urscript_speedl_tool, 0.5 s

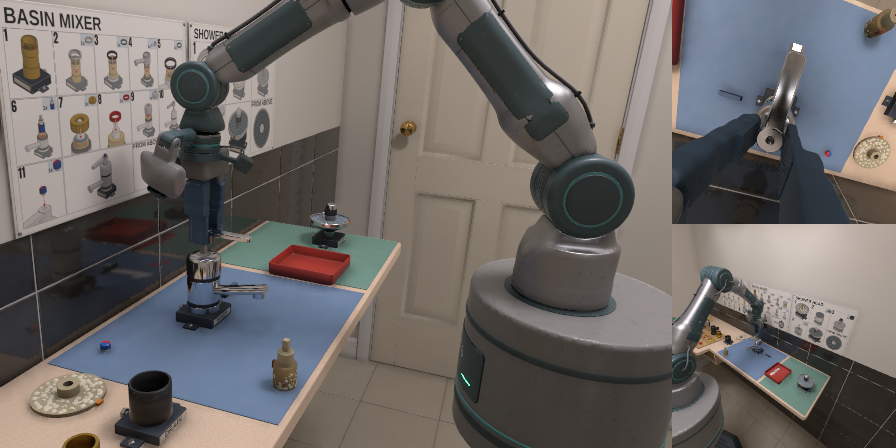R -209 312 886, -1 100 0, -29 -1 -96, 29. Base. Camera 472, 2 30 95, 100 -7 0

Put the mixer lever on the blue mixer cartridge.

speedl(in_tool([0.000, -0.001, 0.023, 0.00, 0.00, 0.00]), a=5)
rq_move(203)
set_base([0.000, 0.000, 0.000])
